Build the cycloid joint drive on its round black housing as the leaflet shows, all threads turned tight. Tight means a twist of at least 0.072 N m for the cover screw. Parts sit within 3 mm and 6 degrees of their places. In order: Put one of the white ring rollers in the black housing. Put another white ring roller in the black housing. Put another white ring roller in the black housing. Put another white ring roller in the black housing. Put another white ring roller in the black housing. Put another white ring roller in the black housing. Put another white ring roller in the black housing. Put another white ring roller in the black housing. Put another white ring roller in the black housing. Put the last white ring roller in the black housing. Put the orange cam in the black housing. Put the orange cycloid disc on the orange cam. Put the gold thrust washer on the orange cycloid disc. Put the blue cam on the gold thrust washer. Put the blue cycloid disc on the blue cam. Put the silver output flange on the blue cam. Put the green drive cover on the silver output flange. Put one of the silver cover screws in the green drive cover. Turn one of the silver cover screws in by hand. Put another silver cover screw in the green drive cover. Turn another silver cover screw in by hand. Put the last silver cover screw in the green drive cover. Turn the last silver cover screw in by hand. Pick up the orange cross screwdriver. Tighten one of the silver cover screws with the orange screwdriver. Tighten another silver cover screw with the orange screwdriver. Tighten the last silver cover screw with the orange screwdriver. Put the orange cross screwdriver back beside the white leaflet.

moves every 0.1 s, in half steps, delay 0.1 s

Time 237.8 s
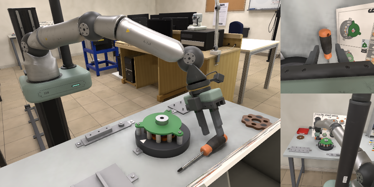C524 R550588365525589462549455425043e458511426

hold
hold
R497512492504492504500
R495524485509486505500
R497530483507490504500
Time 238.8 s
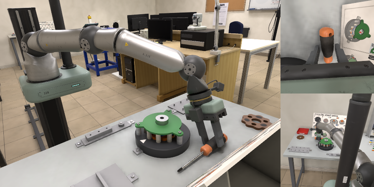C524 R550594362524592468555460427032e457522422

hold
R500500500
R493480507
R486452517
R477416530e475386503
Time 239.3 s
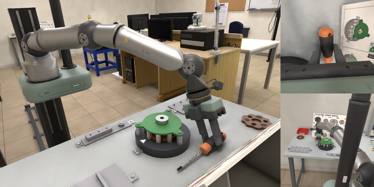C524 R548589364525591467555459427033e456512423

R466402542
R449408554501498501500
R432428565501494501500
R421458574501484501500
R414482581501474501500
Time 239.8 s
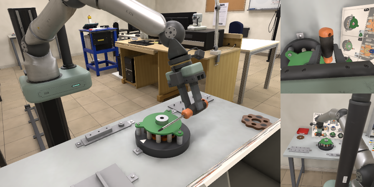C524 R536569377527591468558459430033e446482427

R411498584501468501500
R409500584500468503500
R410500586500468503500
R411504584501468501500
R414518581501468501500
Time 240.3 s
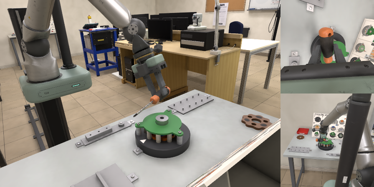C524 R511568400534591477576459449033e427458434

R424538571500470500500
R452572548500480500500
R476596522
R493590507
R499566501
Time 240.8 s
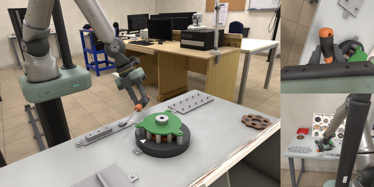C524 R497585413537591484584459463033e426455439

R499544499
R500528500
R500512500
R500504500
hold
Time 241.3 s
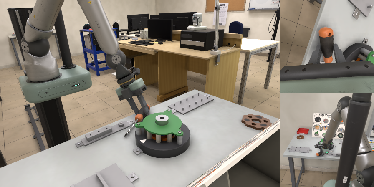C524 R497594413538591483583459463033e436461442

hold
R500504500501500501510
R500504500501500501509
R500504500
hold
R500506500489504517500
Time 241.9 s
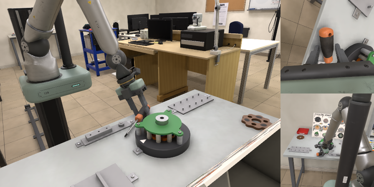C524 R497594413537591484584459463041e435461441

R500508500473508546500
R499506499462512566500
R499502499458516570500
R499500499449514565500
R499496501438510554500
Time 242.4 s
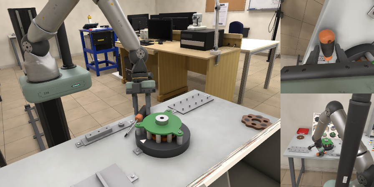C524 R497595412495591459592488462042e449469457

R497494500427506544500
R499494499423502537500
R500494500438500527500
R501494501469500512500
hold
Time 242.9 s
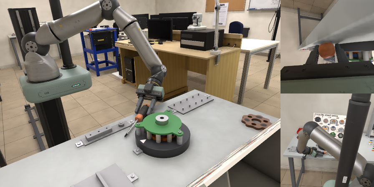C524 R497593413463542417592500460042e466499483

hold
hold
R500500500500500500460
hold
hold
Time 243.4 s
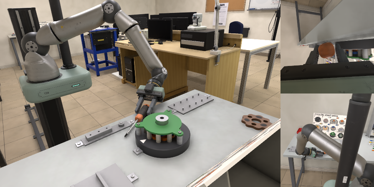C524 R497593413463541416591500460033e466499483

hold
R500486500
R500458500
R500422497
R501392496
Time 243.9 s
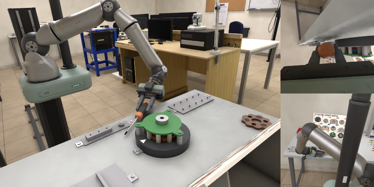C524 R497587413463541417592500460033e463492483

R505384486510506490500e457410484
R512394470529518470500
R517406456544528454500
R521412446552532445500
R520418442554534444500
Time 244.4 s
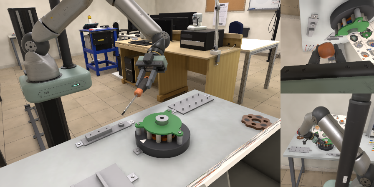C524 R500559405466569436583489445033e447466467

R514426436555534442500
R503440431554532441500
R485456423554532441500
R477468420555532442500
R476474421552532445500
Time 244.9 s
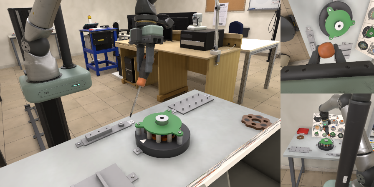C524 R500542386502599487553488416033e426454440

R480480434541526454500
R485492455529518467500
R492502476518510481500
R497504489
hold
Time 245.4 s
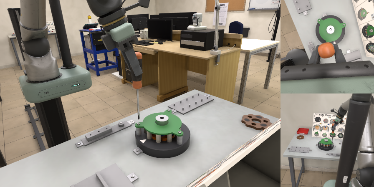C524 R496539373533594512535500406033e417455427

hold
hold
R496504502501502499500
R492508503
R492510500
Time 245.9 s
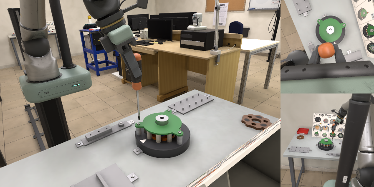C524 R495539373533593513535501406033e416455427

R497510500
R500512500
R500512500
R500510500
R501510501500506500500e507500507
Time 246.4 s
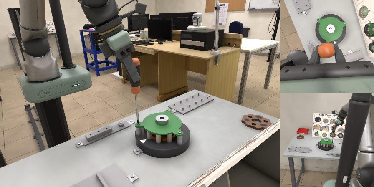C524 R494543373533593513535501406033e416455427

R500506500500534500500
R500506500500566500500
R500506500500580500500
R500506500500584500500
R500506500501584501500
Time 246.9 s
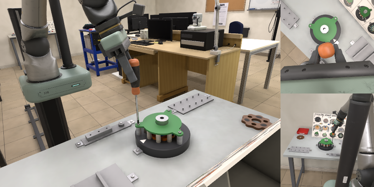C524 R494543374536593495486500401033e417451435

R500506500501582501500
R500506500501584501500
R499506499500578500500e547510556
R499506499500548500500
hold
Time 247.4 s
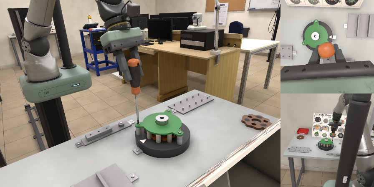C524 R494543374524593472424500435033e425450450

R499506499
R500506500501502501500
hold
hold
R500506500500530500500
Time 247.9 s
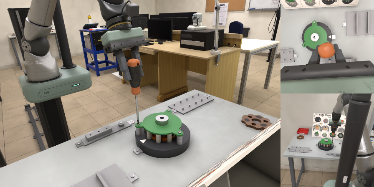C524 R494543373523593472421501438033e426451452

R500506500501562501500
R500506500501572501500
R500504500500568500500
R499504501500544500500
hold
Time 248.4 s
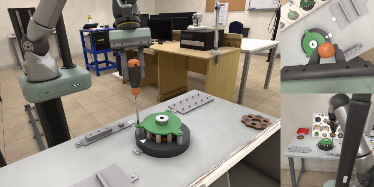C524 R494543373506593464401501486033e436456459

hold
hold
R500504500501532501500
R499504499500562500500
R500504500500572500500
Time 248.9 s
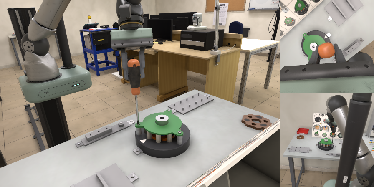C524 R494543373499593464400501505033e440459461

R499504499500570500500
R500504500500546500500
hold
hold
hold
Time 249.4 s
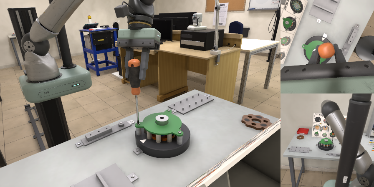C524 R494543374486593467410501543033e448467462

R499490499e503504503
R499478499500496500500
R500474500499470501500
R500482500500440500500
R503496500500424500500
